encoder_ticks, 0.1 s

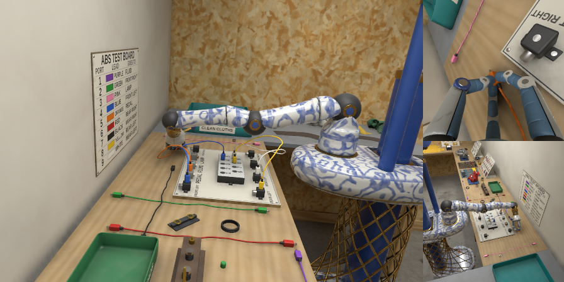R joints 1 99 4 1 -52 84 -87, 706 -198 26, -3 -73 -68, -7 68 -73, 6, tips 0 -6 143, 13 4 145, -12 5 145. Torso joints 597. Base. Camera 524 1164 516, 2 -95 -31, -100 -5 8
2064,3174,2099,2062,1459,2999,1054,6,0,-6,143,13,4,145,-12,5,145,597,0,0,2048

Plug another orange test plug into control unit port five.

2118,3062,2183,2048,1556,3105,894,11,0,7,135,-17,-6,124,15,-7,126,590,0,0,2047
